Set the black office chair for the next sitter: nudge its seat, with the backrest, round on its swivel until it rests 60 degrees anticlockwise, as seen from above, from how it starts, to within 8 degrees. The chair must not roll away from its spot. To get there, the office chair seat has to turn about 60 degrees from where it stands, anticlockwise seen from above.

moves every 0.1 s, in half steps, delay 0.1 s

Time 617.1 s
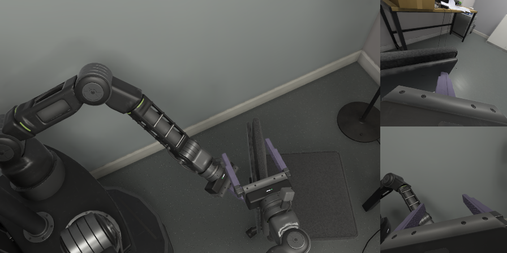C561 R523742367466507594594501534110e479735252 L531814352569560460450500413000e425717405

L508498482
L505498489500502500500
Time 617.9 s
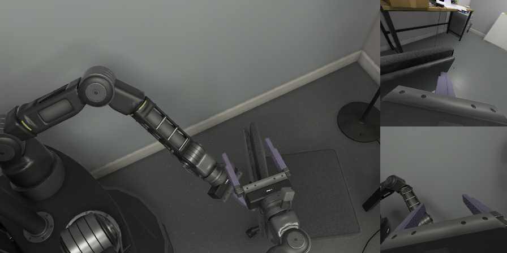C561 R523742367466507594594502534110e479735252 L531814349568560458448500415000e426717403

L435498493500500500540
L426498493500500500540e485448476
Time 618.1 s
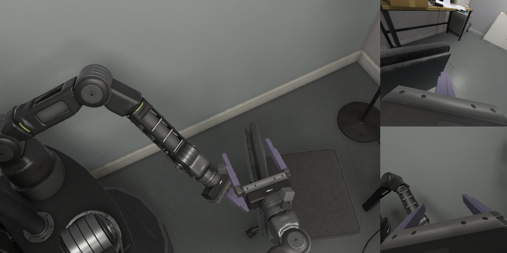C561 R523742367466507594594502534110e479735252 L524814348568560458448500415006e425711400

L422498493500500500540
L428500494500500500540
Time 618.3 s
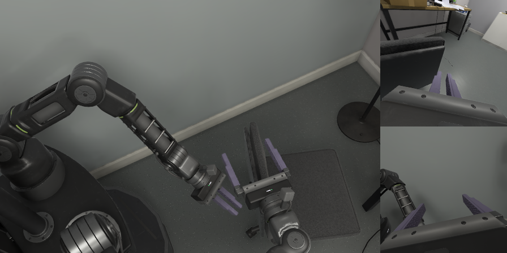C561 R523742367466507594594502534110e479735252 L515814347568560458448500415024e423705398

L440500493500500500540
L459500495500500500540
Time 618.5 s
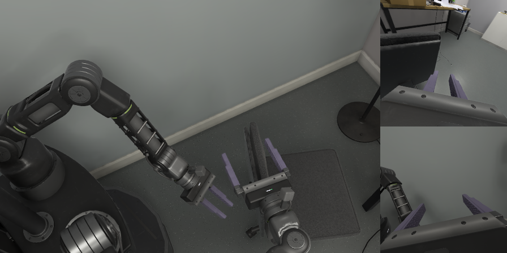C561 R523742367466507594594502534110e479735252 L509814347568560458448500415042e421702395

L477498498500500500540
L489498500500500500540
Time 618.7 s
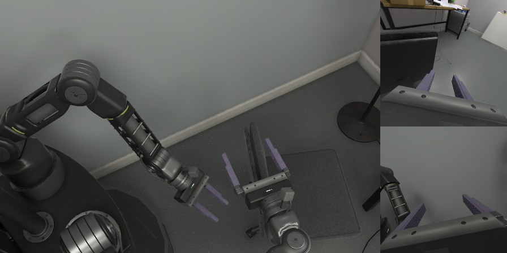C561 R523742367466507594594502534110e479735252 L506814346569560458448500414060e420701395

L496498500500500500540
L498500499500500500540
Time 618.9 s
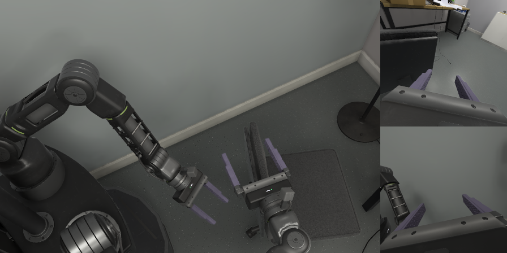C561 R523742367466507594594502534110e479735252 L506814346569560459448500414078e420700395

hold
hold
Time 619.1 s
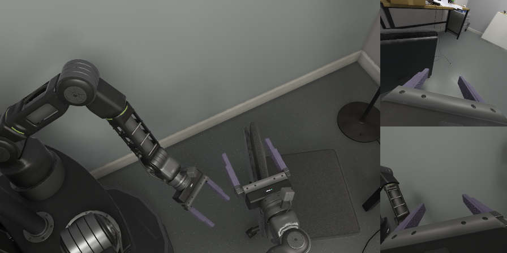C561 R523742367466507594594502534110e479735252 L506814346568560459448500414096e420701394

hold
hold
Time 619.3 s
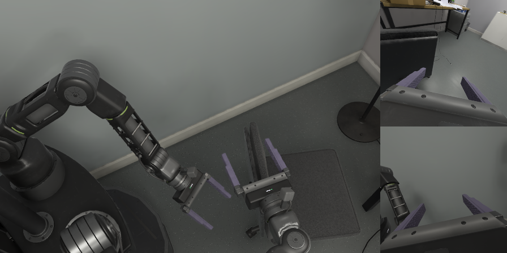C561 R523742367466507594594502534110e479735252 L506814346568560459448500414109e420701394

hold
hold
